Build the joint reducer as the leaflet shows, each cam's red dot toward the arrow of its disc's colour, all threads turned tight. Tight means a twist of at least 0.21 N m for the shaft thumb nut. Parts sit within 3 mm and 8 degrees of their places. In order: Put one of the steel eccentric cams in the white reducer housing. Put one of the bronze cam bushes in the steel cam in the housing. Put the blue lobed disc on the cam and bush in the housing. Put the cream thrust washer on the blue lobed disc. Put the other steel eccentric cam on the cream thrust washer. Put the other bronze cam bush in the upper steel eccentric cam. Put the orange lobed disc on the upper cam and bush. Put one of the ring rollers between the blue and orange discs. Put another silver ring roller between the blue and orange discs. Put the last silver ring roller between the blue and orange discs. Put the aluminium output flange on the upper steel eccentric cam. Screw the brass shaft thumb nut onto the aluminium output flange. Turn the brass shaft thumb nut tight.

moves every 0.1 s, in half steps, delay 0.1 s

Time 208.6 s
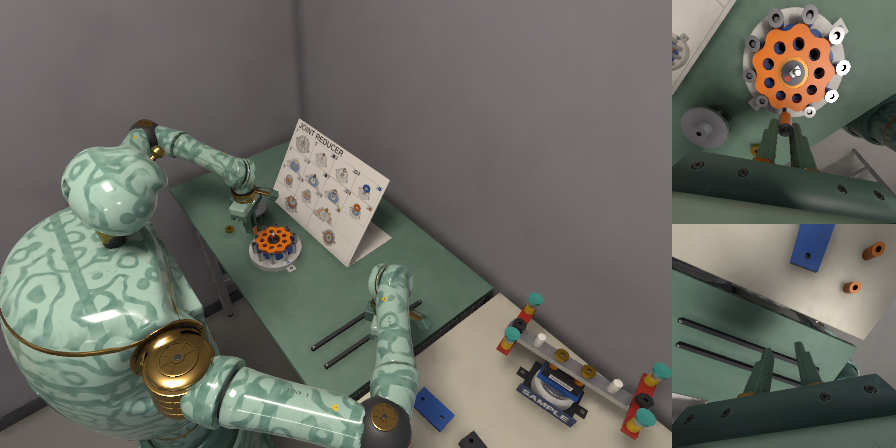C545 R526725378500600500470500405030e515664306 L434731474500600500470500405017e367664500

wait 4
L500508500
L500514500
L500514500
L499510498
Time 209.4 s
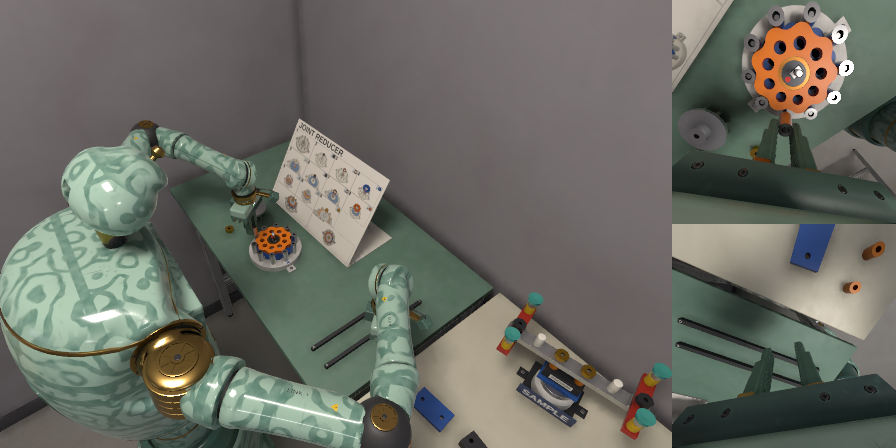C545 R526725378500600500470500405030e515664306 L434733474500600500470500405017e367665500

L502506499
L503504501
L501512502
L497518499
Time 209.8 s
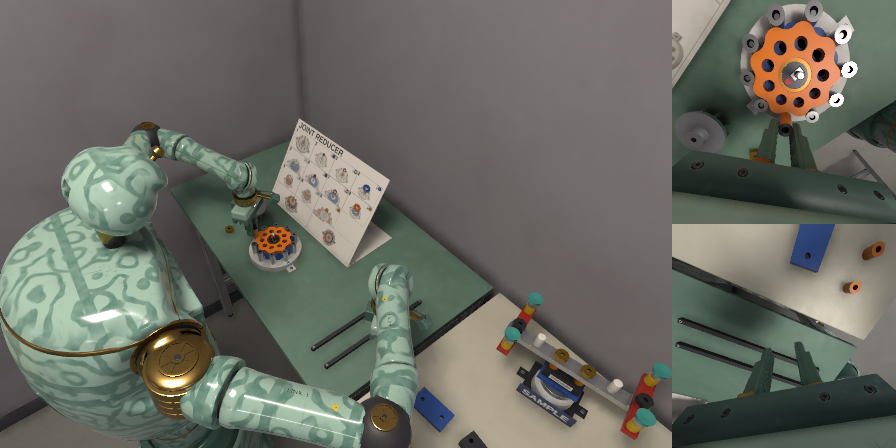C545 R526725378500600500470500405030e515664306 L435735475500600500470500405017e368666500

L497514499
hold
hold
hold
L499510498
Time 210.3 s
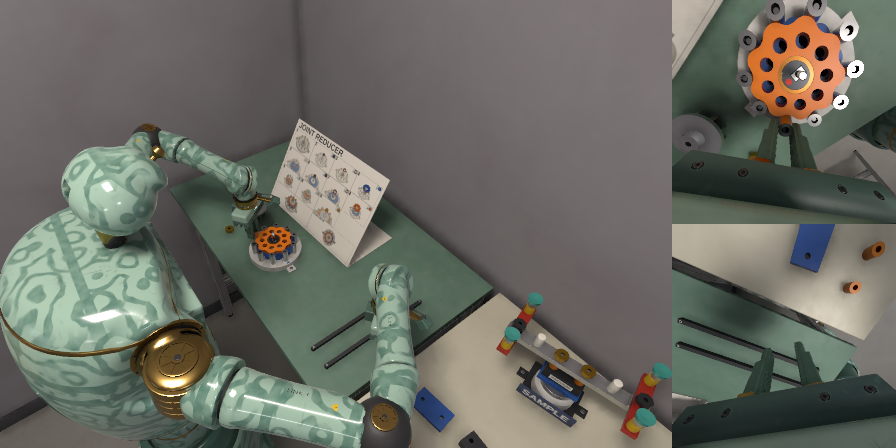C545 R526725378500600500470500405030e515664306 L435737475500600500470500405017e368668500

L499522498
L500524500
L498516501
hold
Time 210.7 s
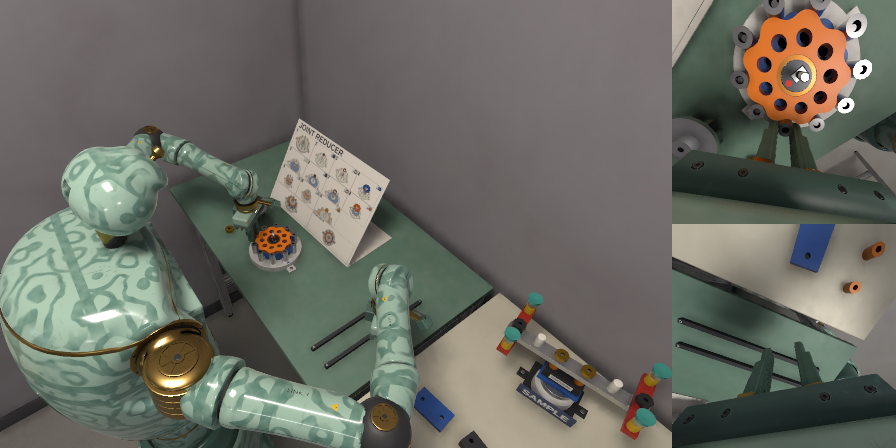C545 R526725378500600500470500405030e515664306 L435741475500600500470500405017e369669499

L499500498
hold
hold
L500500500500500500516
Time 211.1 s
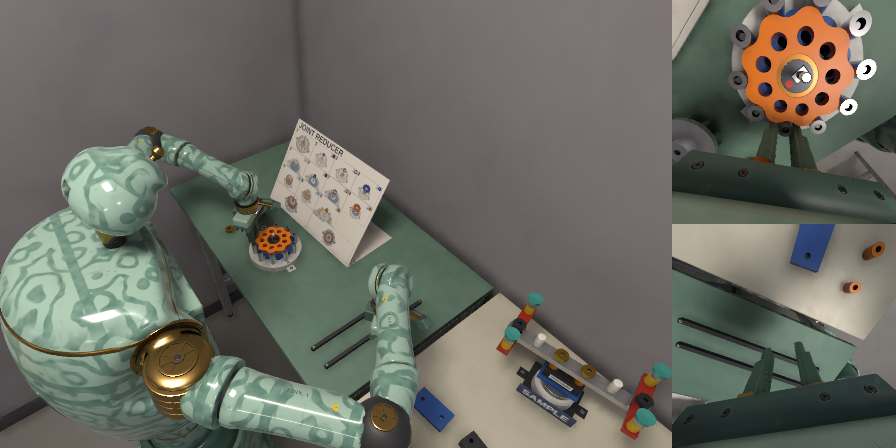C545 R526725378500600500470500405030e515664306 L435742474500600500470500405017e368670499

hold
hold
hold
L497488499
L497466499
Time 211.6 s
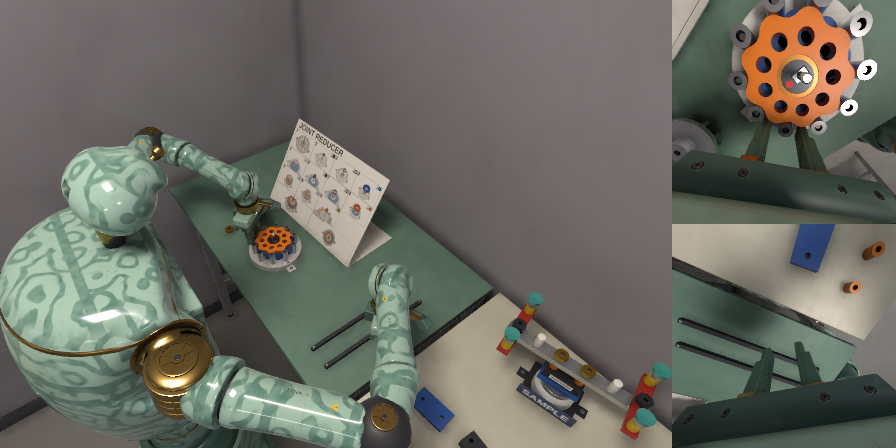C545 R526725378500600500470500405030e515664306 L435742475500600500470500405033e369670499

L496444509
L489430528500498500500
L476442553500496500500
L464472582500492500500
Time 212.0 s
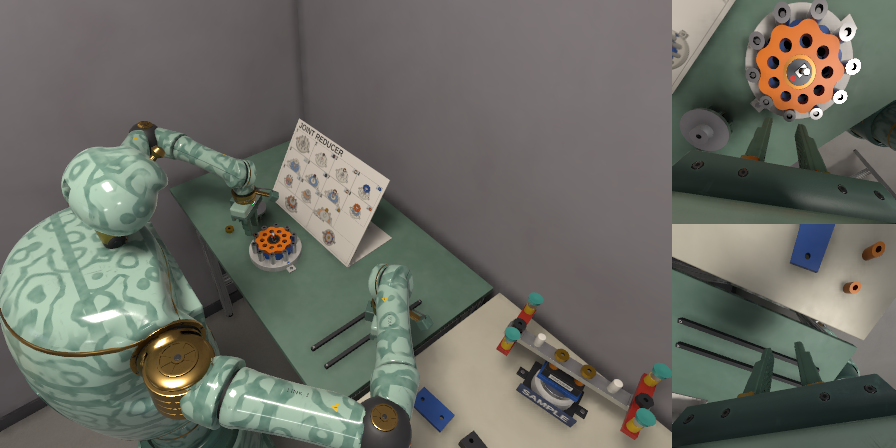C545 R526725377500600500470500405030e515664306 L434731477500600500470500404033e365665500

L458498599501490502500
L455506606501490502500
L457508600500490500500
L458510595500492500500
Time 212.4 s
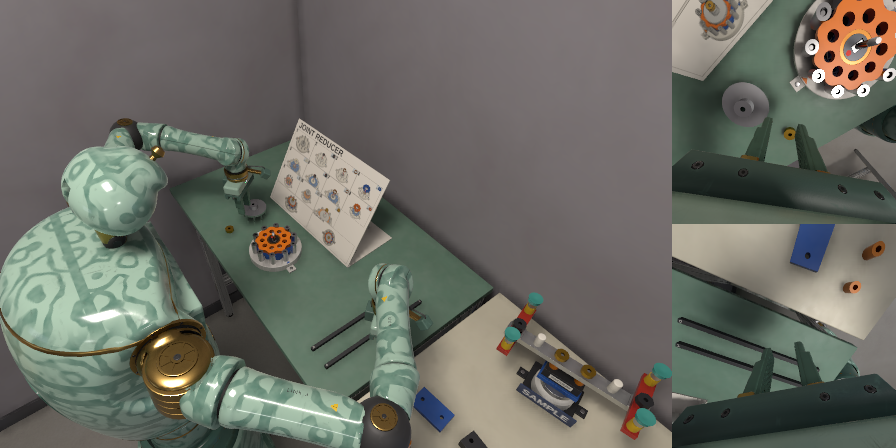C545 R526725378500600500470500405030e515664306 L425729497500600500476500403033e354663499

L467516572501494502500
L482522542
L493522516502498499500
L498516504
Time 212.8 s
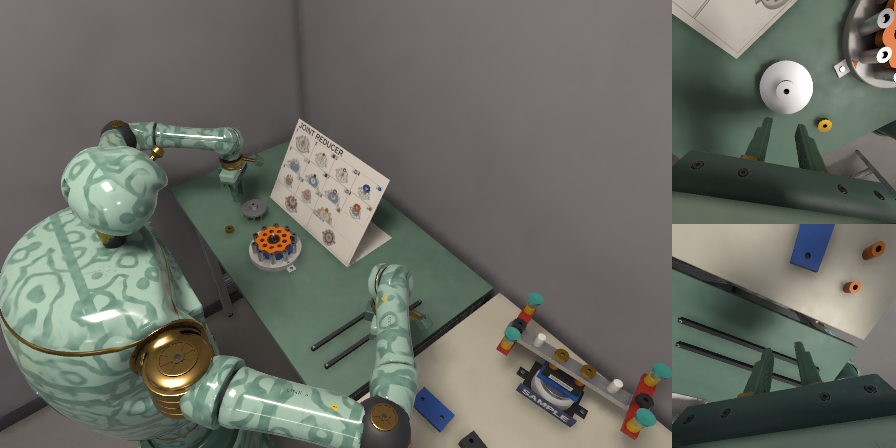C545 R526725378500600500470500405030e515664306 L419732513499600499481499402033e349664498

L497510499
hold
hold
hold
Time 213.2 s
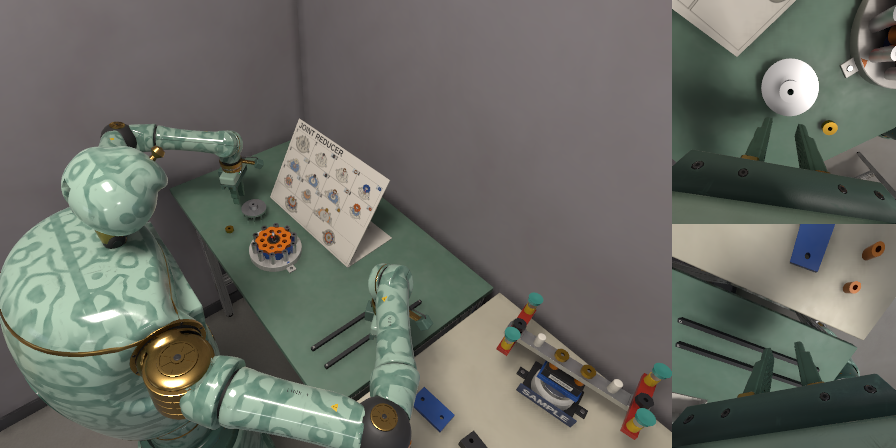C545 R526725378500600500470500405030e515664306 L418735513500600500481500402033e349665498

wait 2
L524500497500514500517
L545504493501530502500
L550516492501532502500
L545526493500528500500
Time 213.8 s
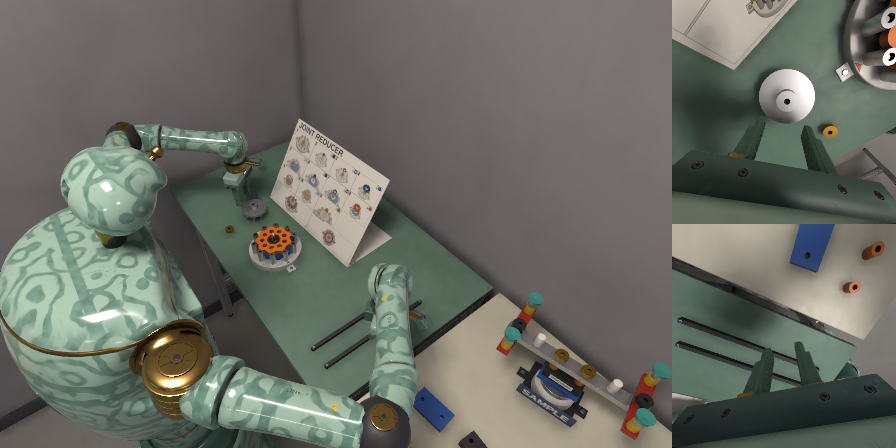C545 R526725378500600500470500405030e515664306 L423735512500600500471500404050e353666499

L526532496500518500500
L508530497e514508500
L500518500e503500501
hold
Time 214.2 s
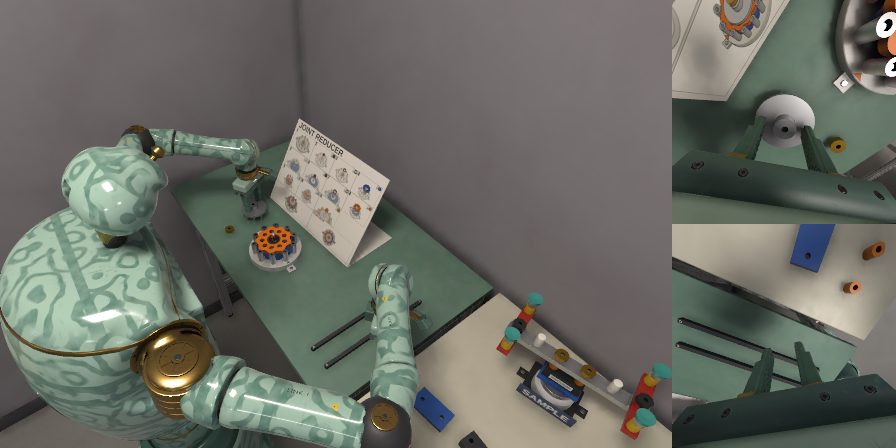C545 R526725378500600500470500405030e515664306 L429742512499600500458500409050e360669499

hold
hold
L499500498500500500460
L499500498500500500460
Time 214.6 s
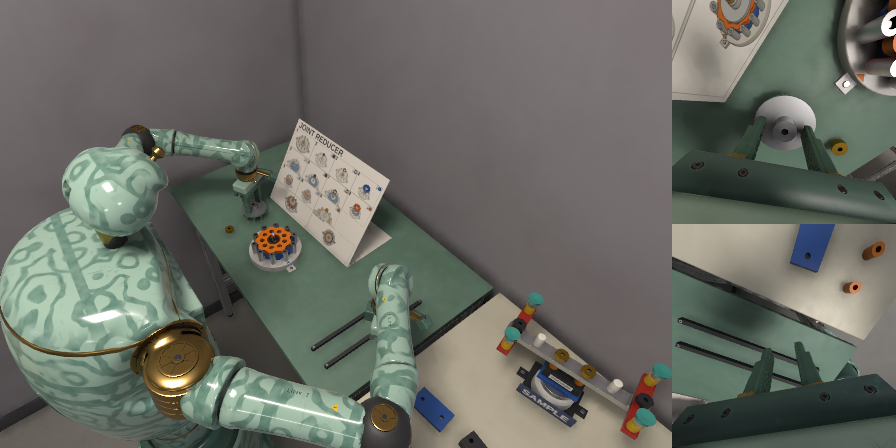C545 R526725378500600500470500405030e515664306 L429742512499600500458500409050e360669499

L499498498500500500461
hold
L500494500
L502476496
L508456486500502500500
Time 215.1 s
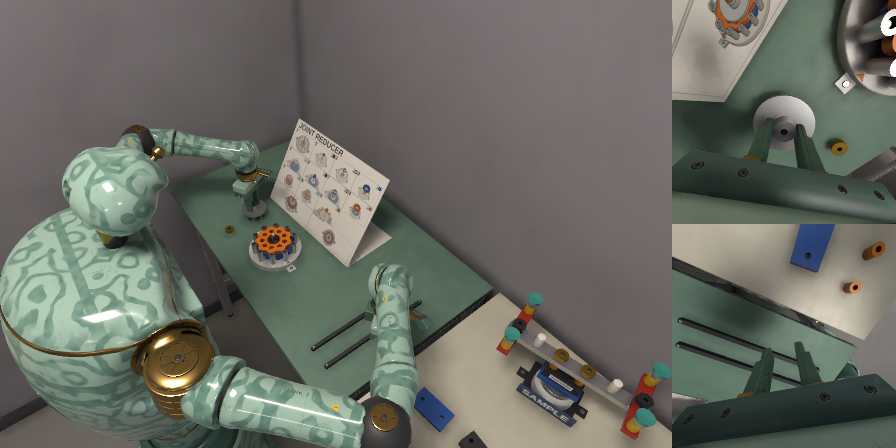C545 R526725378500600500470500405030e515664306 L429742512499600500458500409029e360668499

L522442456500504500500
L537434427499508498500
L545432413500510500500
L545436410500510500500
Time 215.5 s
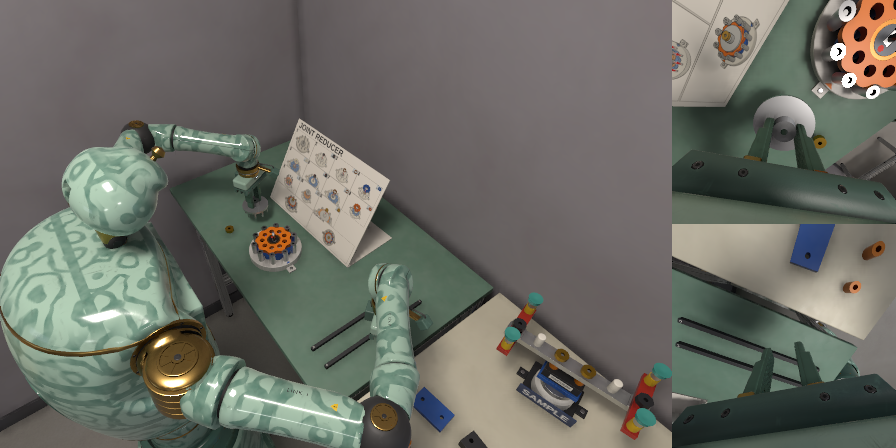C545 R526725378500600500470500405030e515664306 L434731503500600500455500411029e362665500

L549438408498510501500
L549440408498510501500
L548446406500510500500
L544462409499508498500
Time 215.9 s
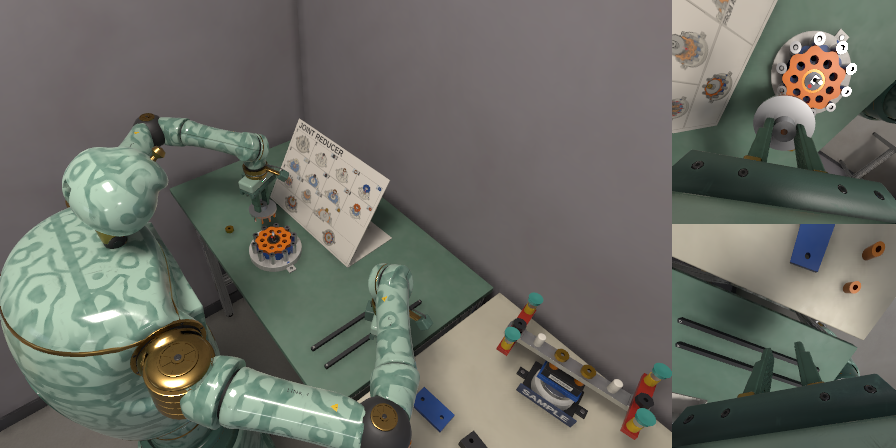C545 R526725378500600500470500405030e515664306 L444718484499600500449500414029e373659500

L531512436497506499500
L518558468500504500500
L505564490
L501542497
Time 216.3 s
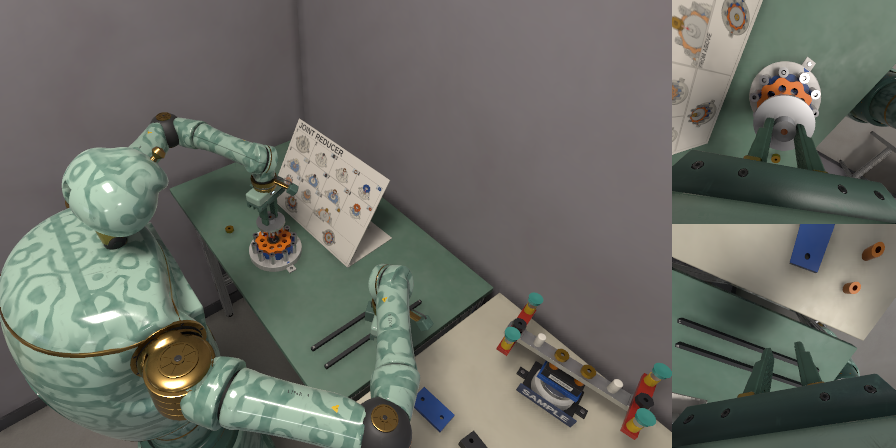C545 R526725377500600500470500405030e515664306 L451719470499600500445500417029e385659498

L497518499
L499504498
hold
hold
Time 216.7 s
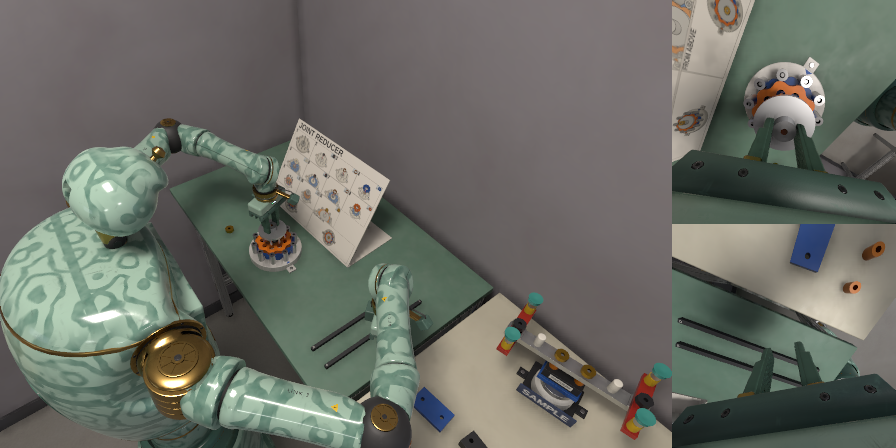C545 R526725378500600500470500405030e515664306 L451725469500600501445500417029e385663498

hold
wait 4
L499502498
L499506498
L499510498
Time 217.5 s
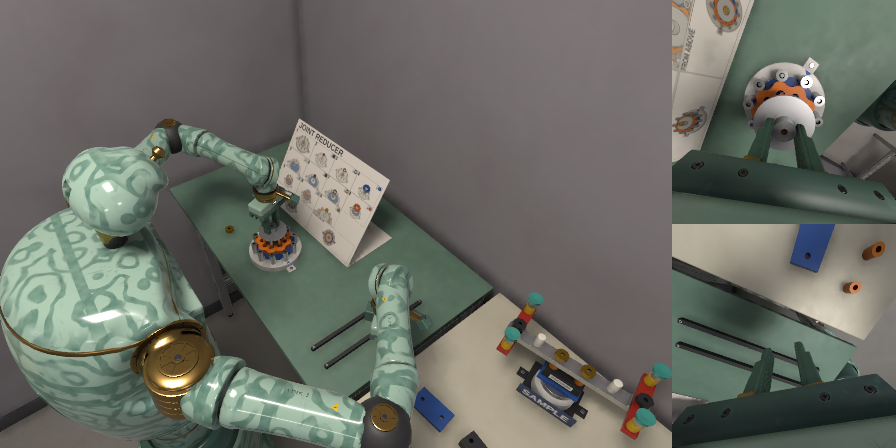C545 R526725378500600500470500405030e515664306 L451726469500600500445500417029e385663498

L498510501
L498512501
L499514498
L499512498
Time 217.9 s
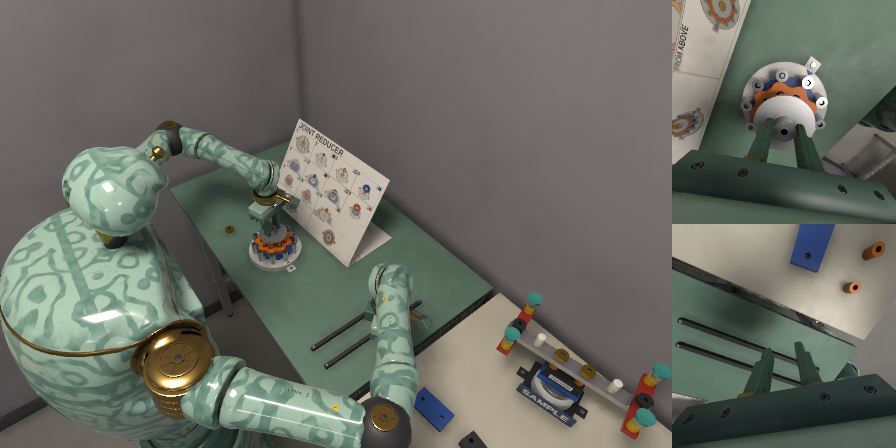C545 R526725378500600500470500405030e515664306 L451729469500600501445500417029e385664498

L500510500
L500506500
hold
hold
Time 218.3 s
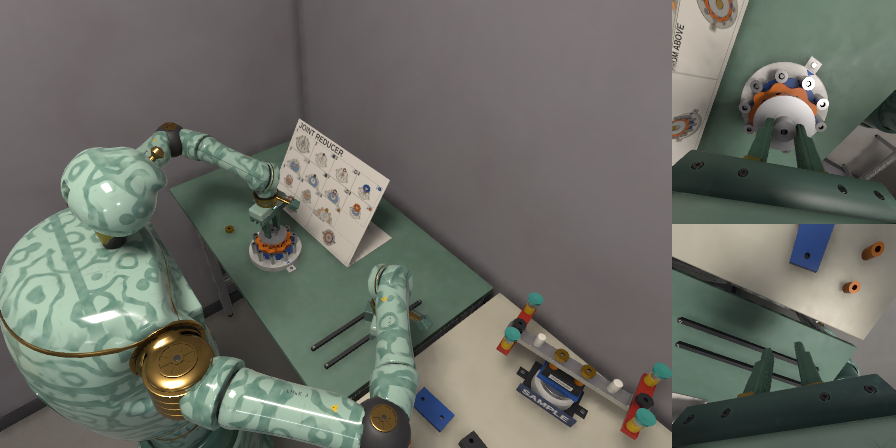C545 R526725377500600500470500405030e515664306 L451730469500600501445501417029e385665498

L500504500
L500502500
L501500502
hold
L500500500
L497498499
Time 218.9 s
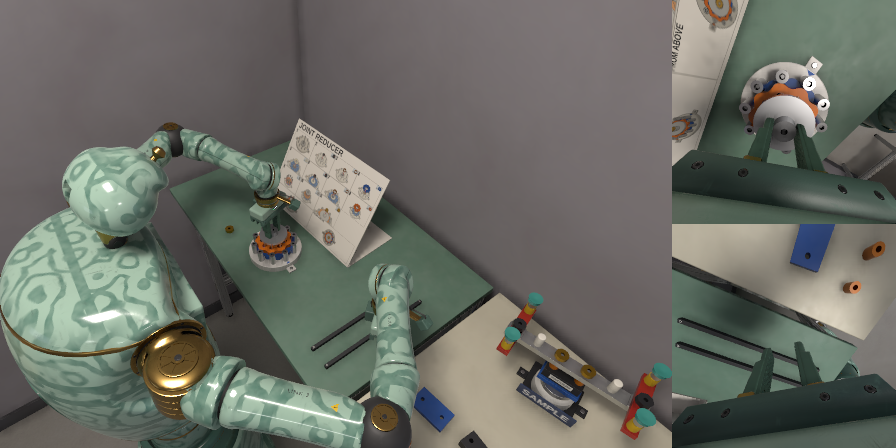C545 R526725378500600500470500405030e515664306 L451730469500600500445500417029e385666498

L496498498
L495498496
L497498499
L497498502498500501500
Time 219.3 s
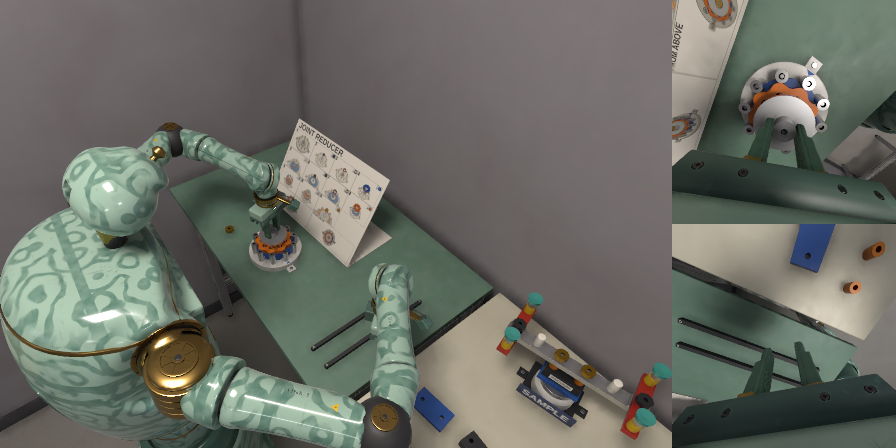C545 R526725378500600500470500405030e515664306 L451730469500600501445501417029e385666498

L498498501
L500500500
L501500497
hold
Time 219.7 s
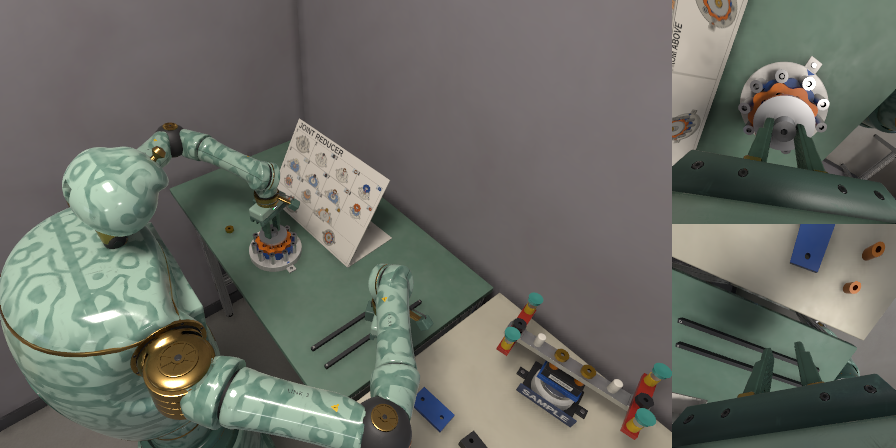C545 R526725378500600500470500405030e515664306 L451731469500600500445500417029e385666498

hold
L498500501
L498502501
hold
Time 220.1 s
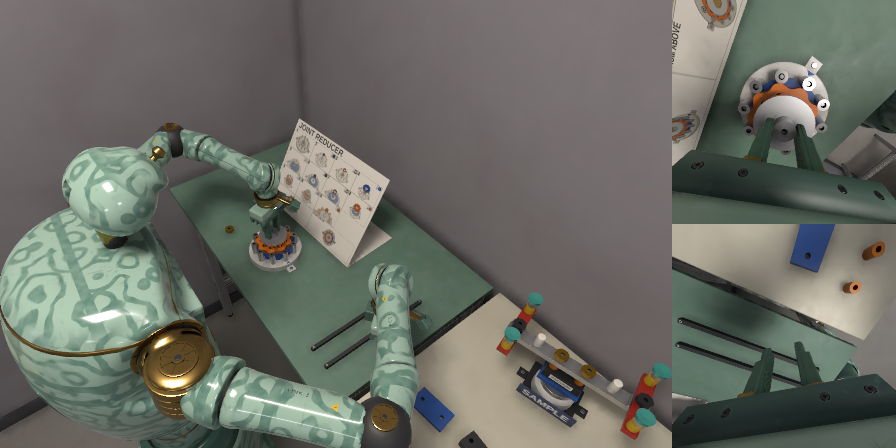C545 R526725378500600500470500405030e515664306 L451731469500600500445500417029e385666498

hold
hold
L499504498
L499510498
L499512498
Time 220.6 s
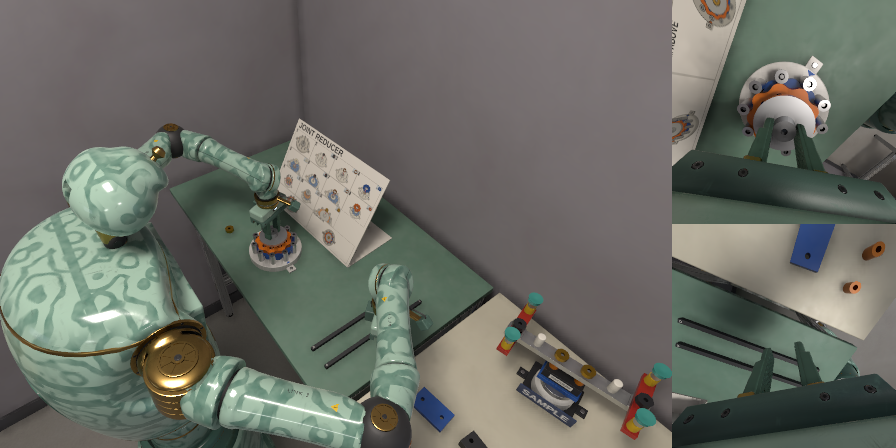C545 R526725378500600500470500405030e515664306 L451732469500600500445500417029e385666498

L500512500
L498510501
L497508499
L499506498
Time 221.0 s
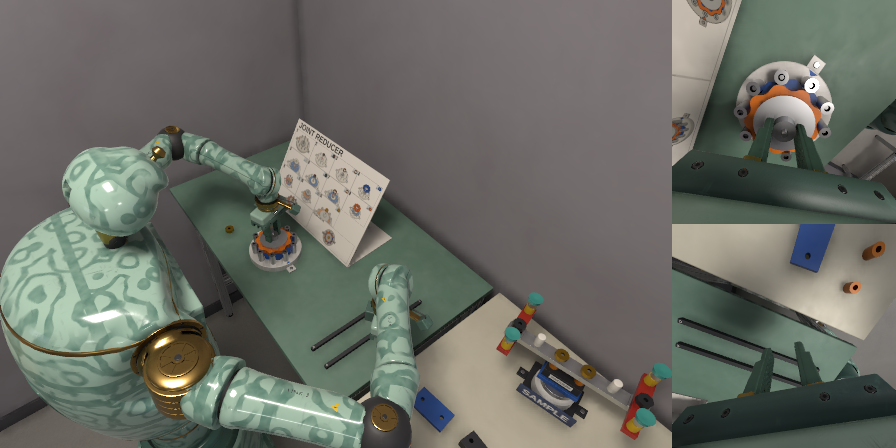C545 R526725378500600500470500405030e515664306 L451735469500600500445500417029e385668498

L500504500
hold
hold
L497502499500500500517
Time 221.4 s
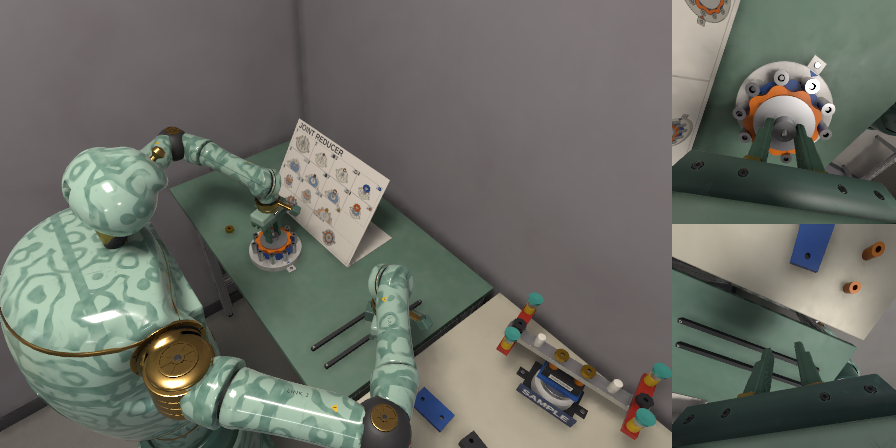C545 R526725377500600500470500405030e515664306 L451736469500600500445500417029e385669497

hold
hold
L500500500
L498496501
L490478504500498500500
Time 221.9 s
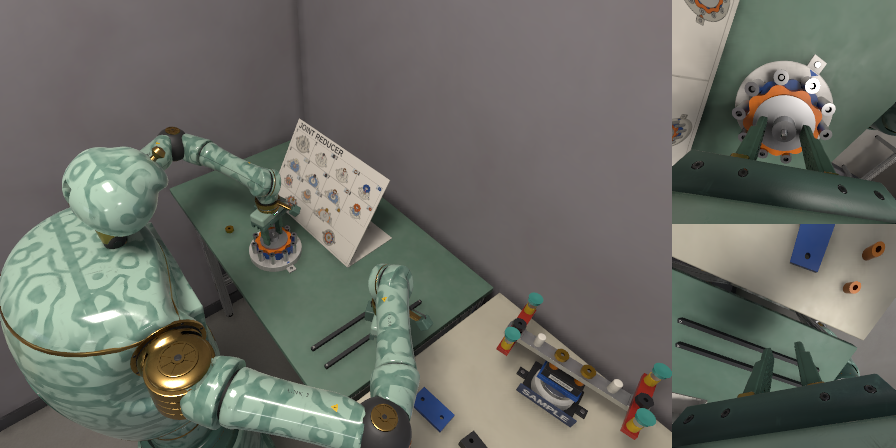C545 R526725377500600500470500405030e515664306 L451736469499600500445500417046e385669497

L475464513500496500500
L442480532500490500500
L410504552500482500500
L393520563500478500500
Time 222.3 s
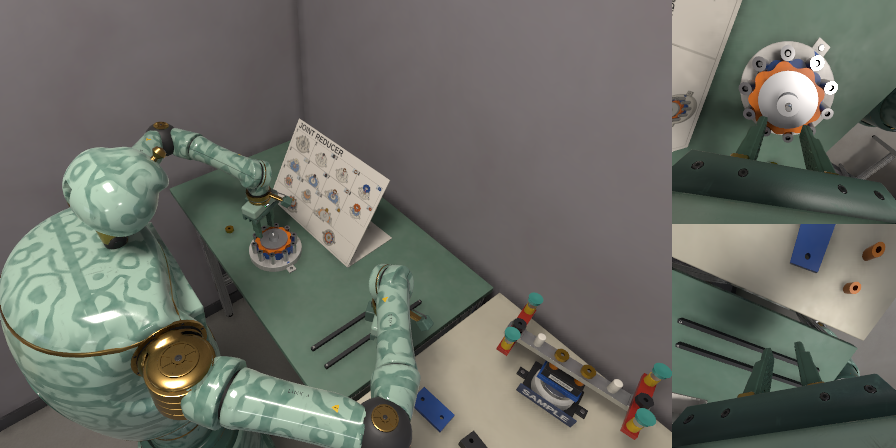C545 R526725377500600500470500405030e515664306 L442732474500600500450500414046e378666499

L392524561500480500500
L397522558500480500500
L407520551500482500500
L432516538501486502500
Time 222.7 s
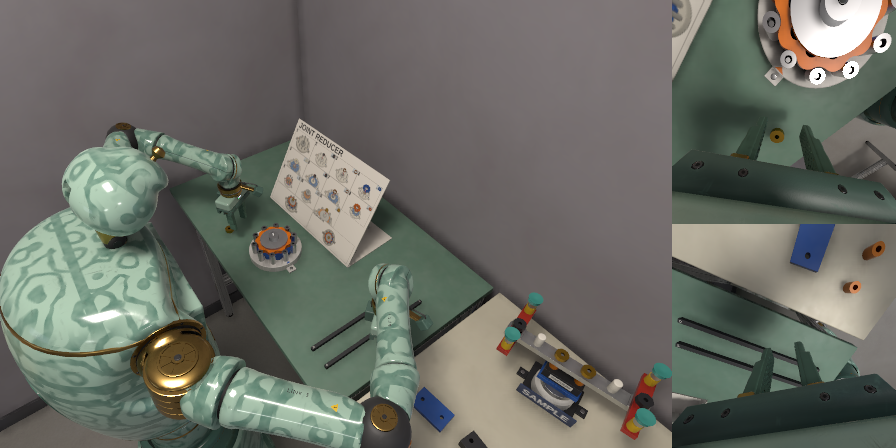C545 R526725377500600500470500405030e515664306 L420737488501600500464500407046e352666498

L457510525501492502500
L481508512
L495508503
L499506498
